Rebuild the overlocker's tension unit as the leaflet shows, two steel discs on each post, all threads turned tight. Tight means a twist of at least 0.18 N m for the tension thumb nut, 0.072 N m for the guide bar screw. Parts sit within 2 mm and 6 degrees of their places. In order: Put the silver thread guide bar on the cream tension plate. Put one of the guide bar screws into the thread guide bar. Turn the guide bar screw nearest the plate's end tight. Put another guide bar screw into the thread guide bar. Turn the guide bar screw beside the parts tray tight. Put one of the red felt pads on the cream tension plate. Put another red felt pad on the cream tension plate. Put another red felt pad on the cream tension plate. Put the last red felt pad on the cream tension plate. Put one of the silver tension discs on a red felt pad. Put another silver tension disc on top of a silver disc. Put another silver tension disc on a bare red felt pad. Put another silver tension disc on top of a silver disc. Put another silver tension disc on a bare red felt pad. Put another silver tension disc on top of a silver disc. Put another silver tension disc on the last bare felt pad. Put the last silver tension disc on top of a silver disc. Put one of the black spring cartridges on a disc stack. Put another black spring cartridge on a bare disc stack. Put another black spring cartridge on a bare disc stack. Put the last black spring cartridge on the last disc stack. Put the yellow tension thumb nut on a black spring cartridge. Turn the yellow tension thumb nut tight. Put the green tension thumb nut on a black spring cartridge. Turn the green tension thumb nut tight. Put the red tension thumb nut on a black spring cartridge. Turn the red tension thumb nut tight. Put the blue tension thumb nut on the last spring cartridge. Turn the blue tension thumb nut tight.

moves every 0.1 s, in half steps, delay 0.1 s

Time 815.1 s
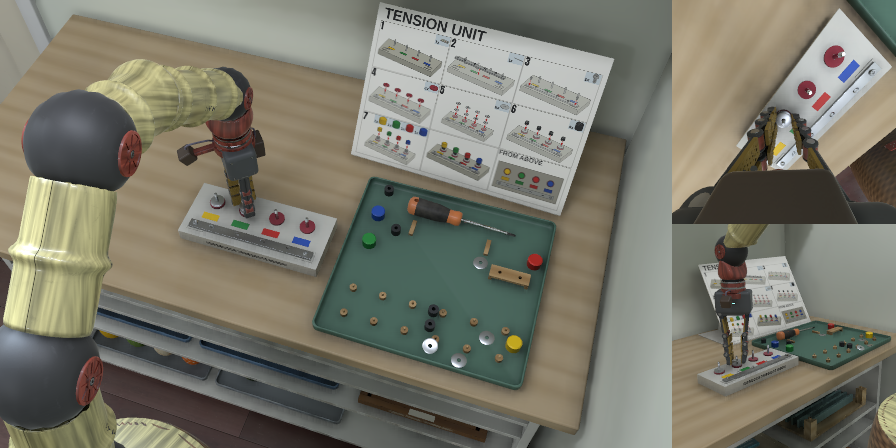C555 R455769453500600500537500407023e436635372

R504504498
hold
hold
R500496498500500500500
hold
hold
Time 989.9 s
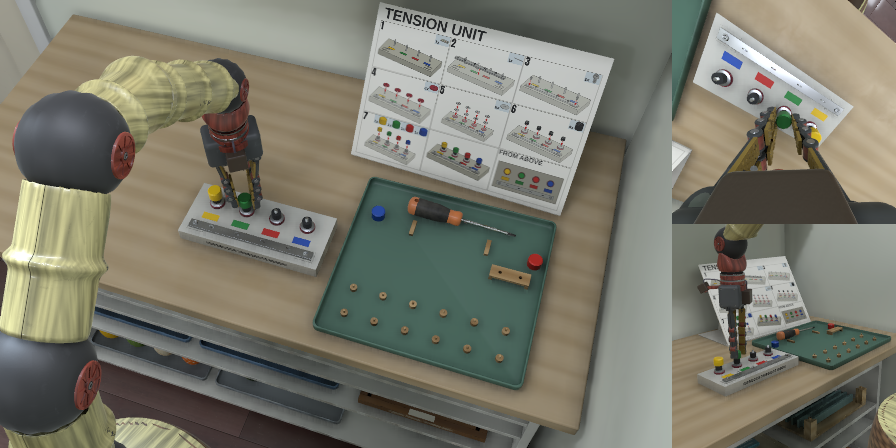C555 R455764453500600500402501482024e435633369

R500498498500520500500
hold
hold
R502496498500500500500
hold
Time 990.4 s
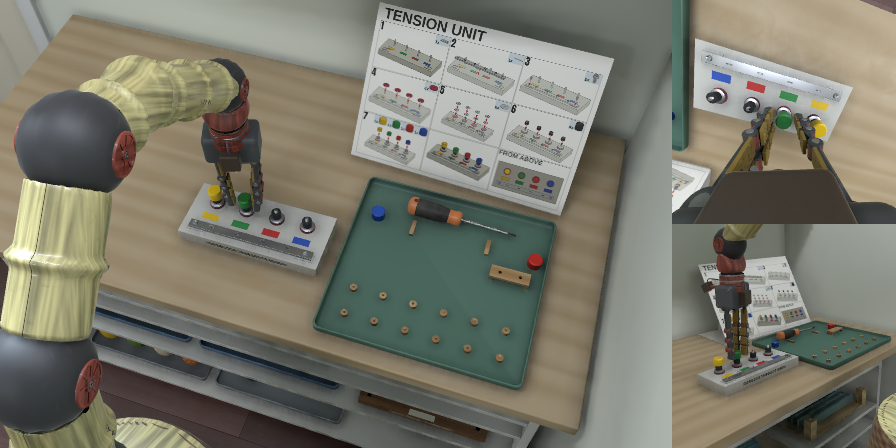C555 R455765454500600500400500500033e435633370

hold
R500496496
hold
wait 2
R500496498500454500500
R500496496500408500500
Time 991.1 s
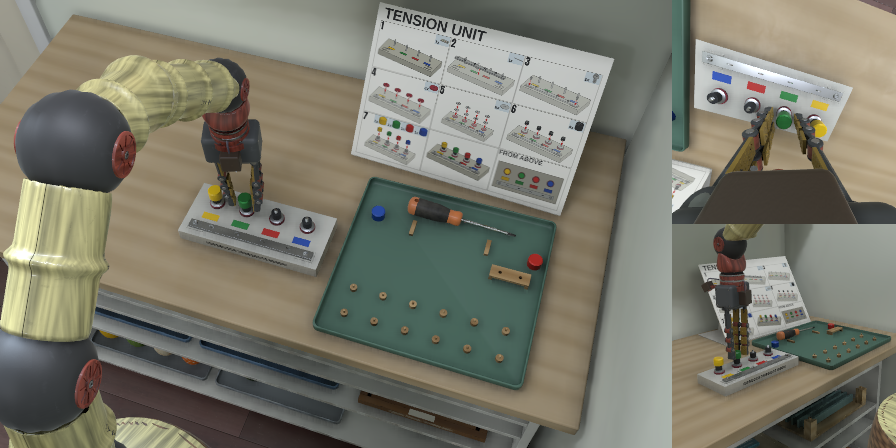C555 R455764453500600500400500496033e435633370

R500496496502390500500
R500496496502390502500
R502496496500390500500
R502496498500390500500
R500496498500390500500
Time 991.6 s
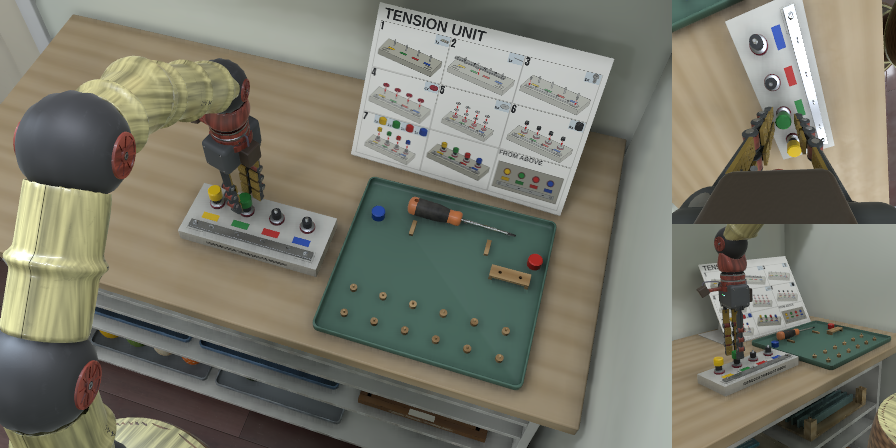C555 R455764453500600500452500412033e435633369

R502496498500390500500
R502496496502390500500
R502496498502390500500
R500496498500390500500
R500498498500390500500
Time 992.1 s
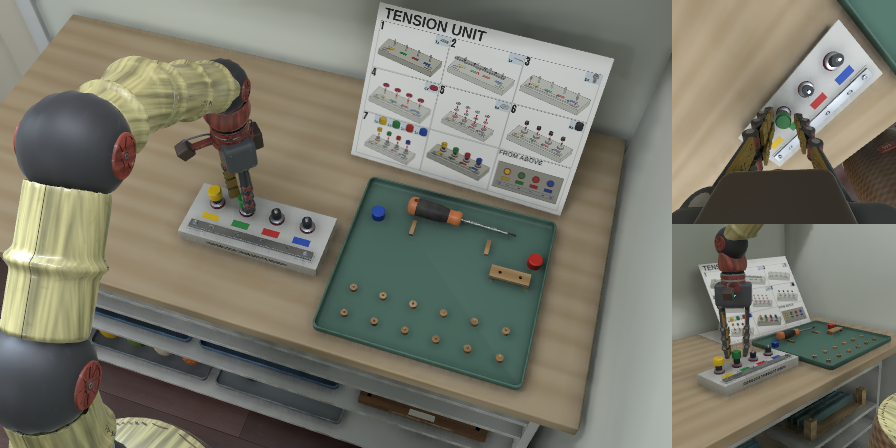C555 R455764453500600500551500414033e435633369

R502498498500390500500
R502496498500390500500
R500494498500390500500
R500496498502390500500
R500496498502390500500
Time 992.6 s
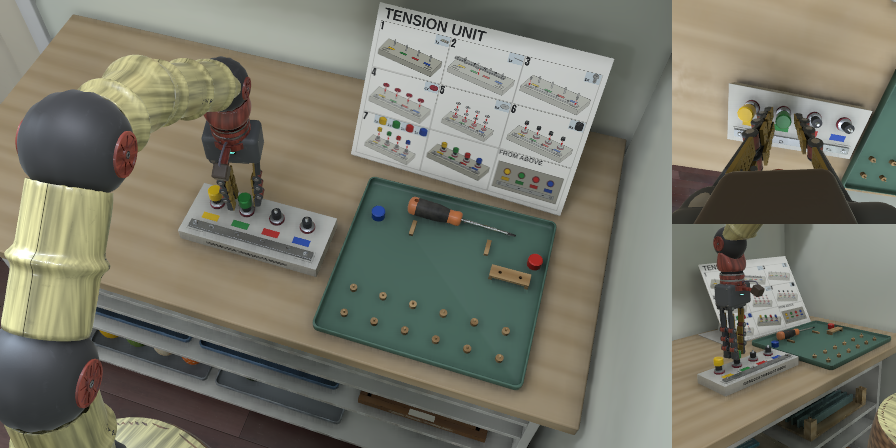C555 R455764453500600499600500501033e435633370

R500496498500390500500
R500496498500390500500
R500498498500390500500
R500498498502392500500
R500496498502392500500
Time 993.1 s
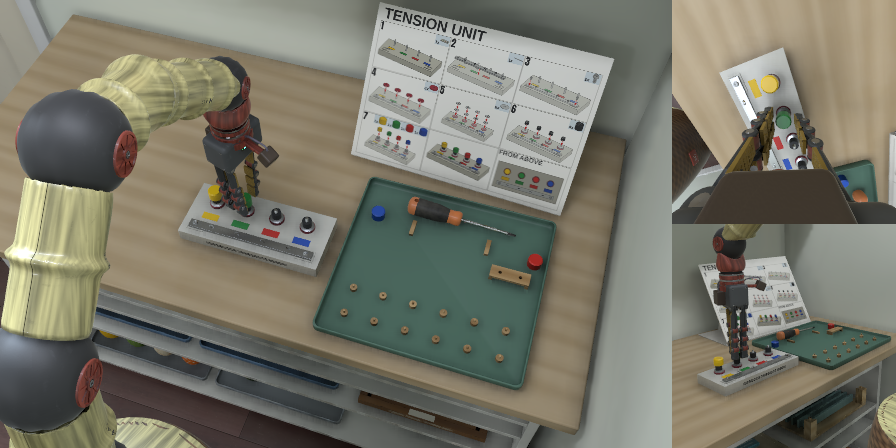C555 R455764454500600499549501587033e435633370

R500496496500390500500
R500496496500390500500
R500496498502390500500
R500496498502390500500
R500496496500390500500
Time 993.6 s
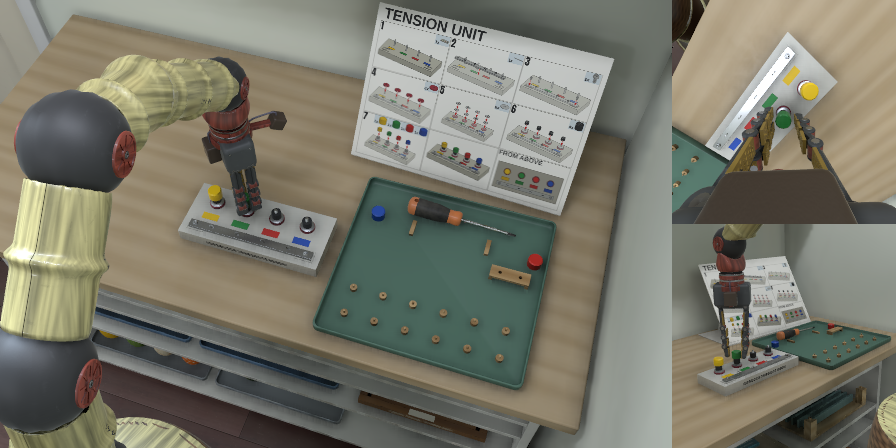C555 R455764454501600500450500587033e435633370

R500496496500398500484
R500496498500438500500
R500498496500490500500
R500498498500546500500
R500496498500588500500
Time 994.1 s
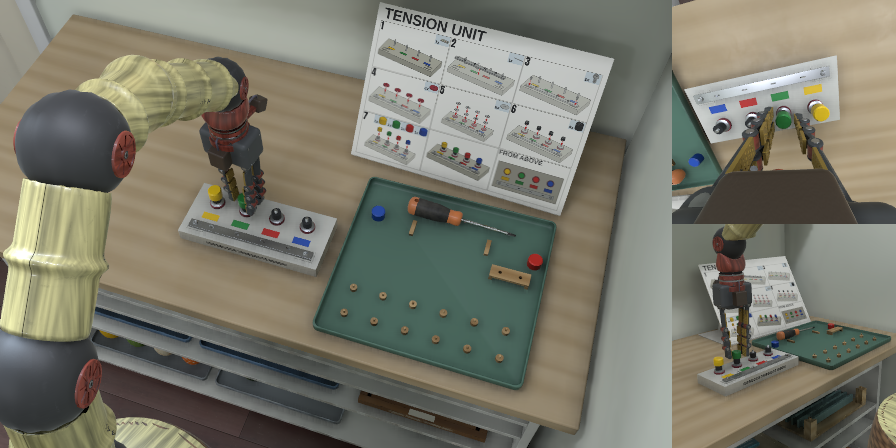C555 R455764453501600500414501551032e435633370

R502496498500606500500
R500496498500610500500
R500496498500610500500
R502496498500610500500
R502496498500610500500
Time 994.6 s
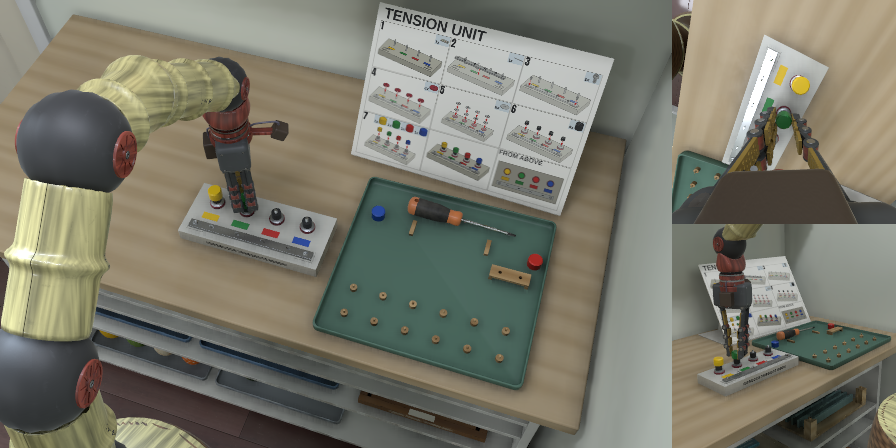C555 R455764454500600499496501600024e435633370

R502496498500610500500
R502496498500610500500
R502496498500610500500
R502496498500610500500
R502496498500610500500
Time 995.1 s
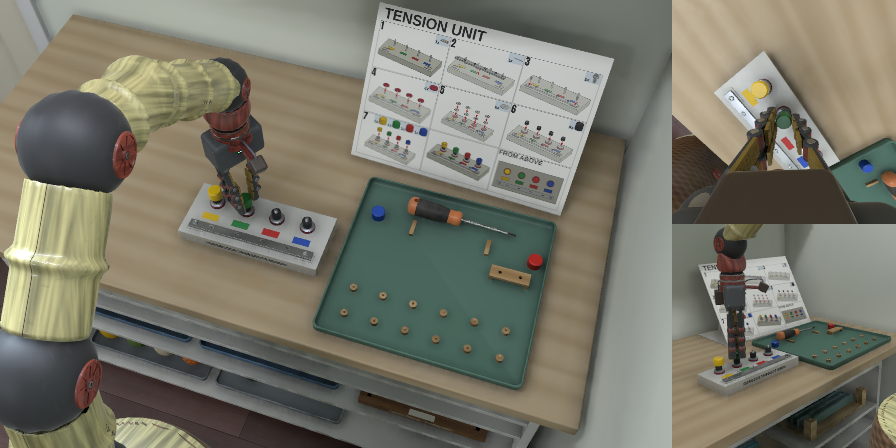C555 R455764453500600500585500553024e435633370

R502496498500610500500
R502496498500608500500
R502496496498608500500
R502496496498610500500
R500496496500610500500
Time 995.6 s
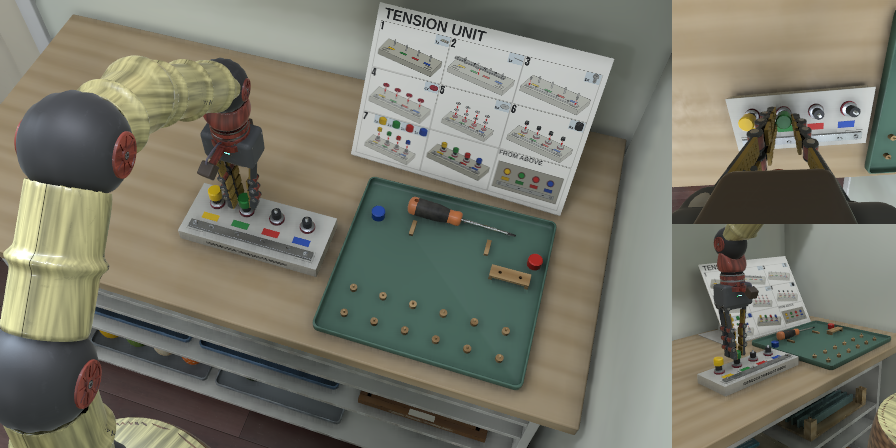C555 R455764453500600500589500455024e435633370

R500496496500610500500
R500496496500610500500
R500496496500610500500
R500496496500610500500
R500496496500610500500
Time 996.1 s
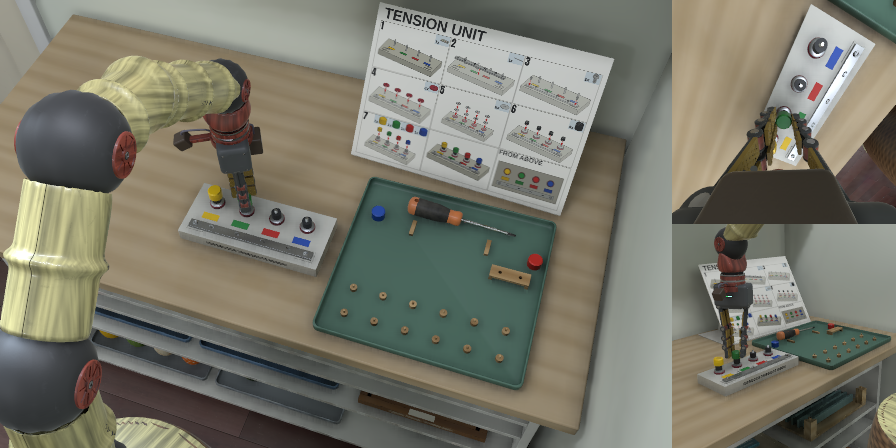C555 R455765453500600500506500400024e435633369

R500496496498610500500
R500496496498610500500
R500496498500610500500
R500496498500610500500
R500496498500610500500
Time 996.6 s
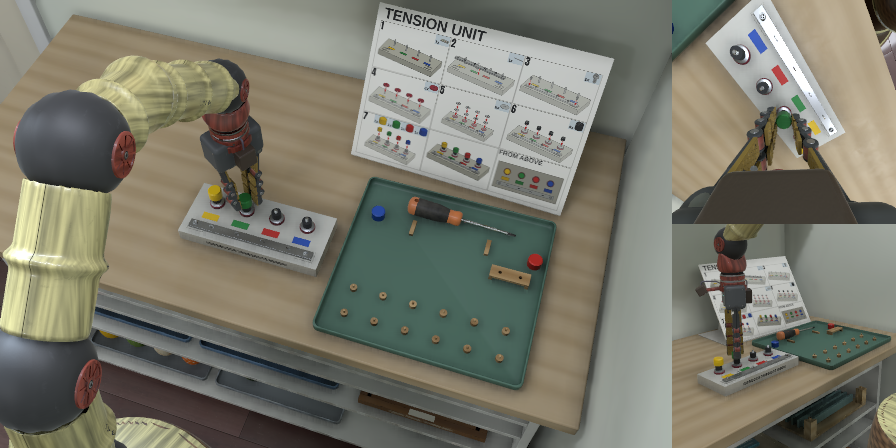C555 R455765453500600500417501445024e435633369

R500496498500602500510
R500496498500562502509
hold
R500496496500502500500
hold
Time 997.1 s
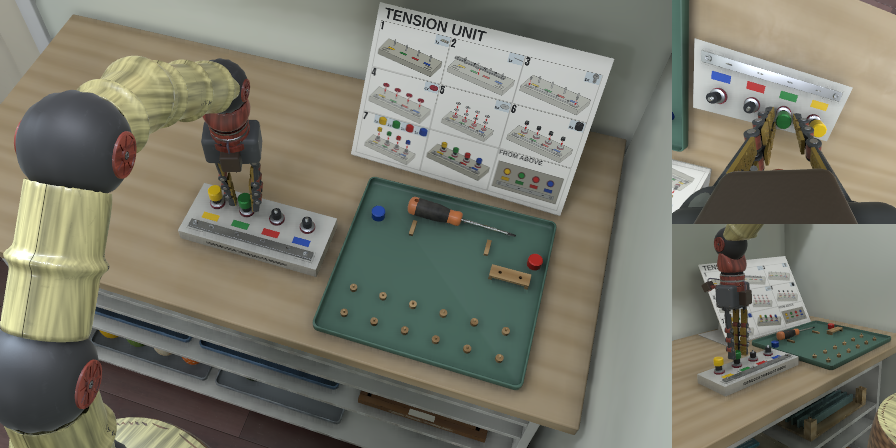C555 R455765453500600500400500500033e435633370

hold
hold
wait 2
R500498498500454500500
R500498498500408500500
R502496498500392500500
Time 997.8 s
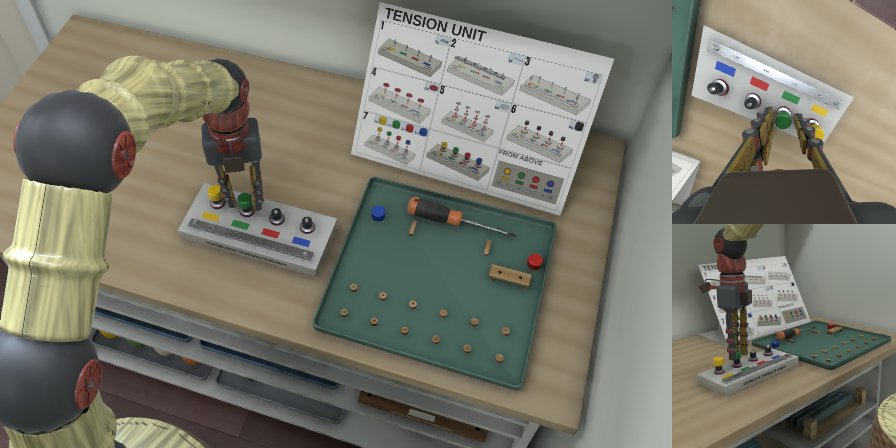C555 R455765453500600500403500476033e435633370

R502494496502390500500
R502496496502390500500
R502496496500390500500
R502498498500390500500
R500498498500390500500
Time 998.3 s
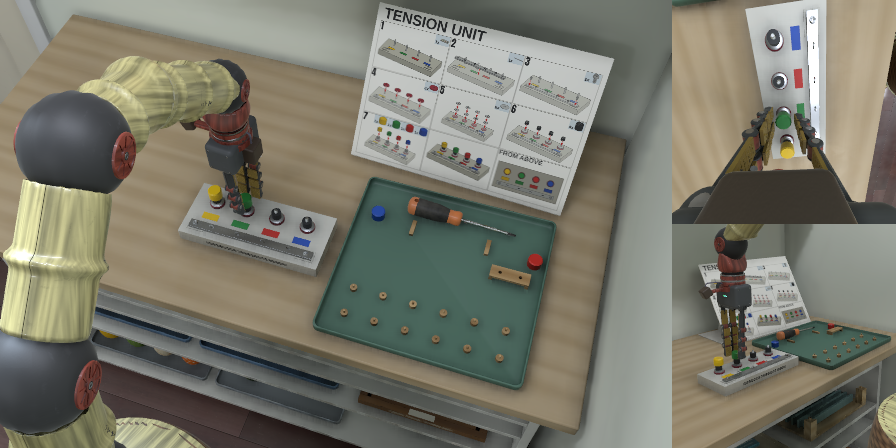C555 R455765453500600500471500404033e435633370

R500496498500390500500
R502494498500390500500
R502496498500390500500
R502498498500390500500
R500496498502390500500
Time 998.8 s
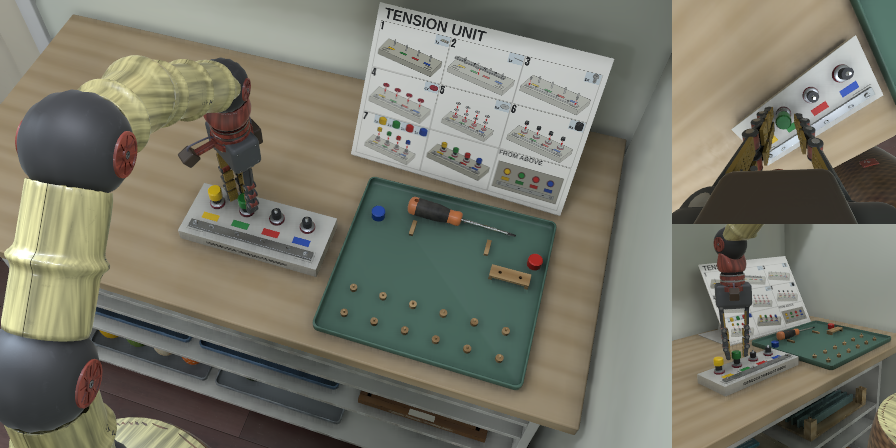C555 R455765453500600500568500427033e435633370

R500496498502390502500
R500496496500390500500
R502496498500390500500
R500496498500390500500
R500496498502392500500
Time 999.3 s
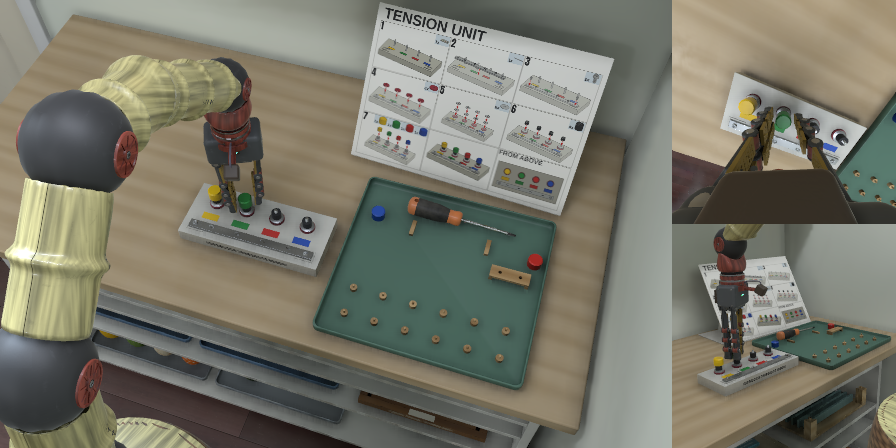C555 R455765454500600499598500522033e435633370

R500496498502390500500
R500496498500390500500
R500498498500390500500
R500498498502390500500
R500496498502390500500
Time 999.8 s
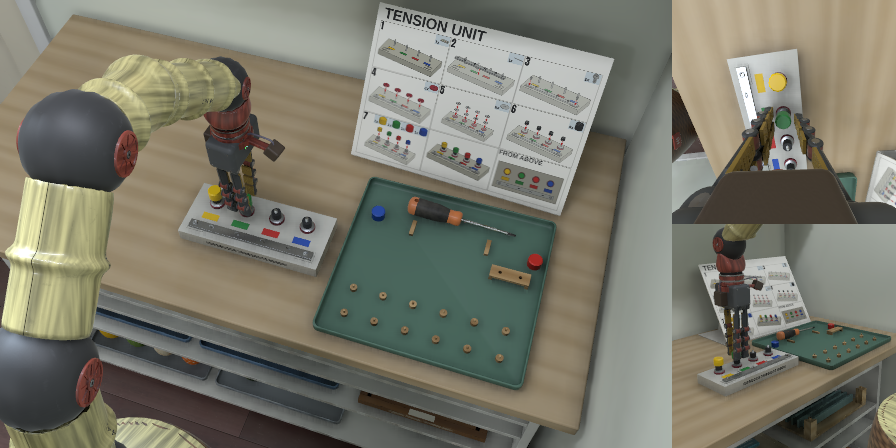C555 R455765454500600499540501592033e435633370

R500494496502390500500
R500496496500390500500
R500498496500392500500
R498498498502392500500
R500496498502398500483
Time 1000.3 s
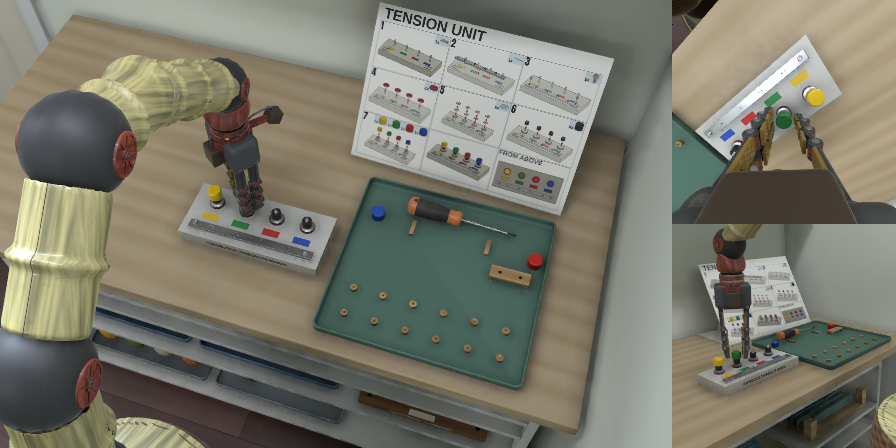C555 R455765454500600500434500575033e435633370

R500494496500438500500
R500496496500490500500
R500498498500546500500
R502498498500588500500
R502496498500606500500
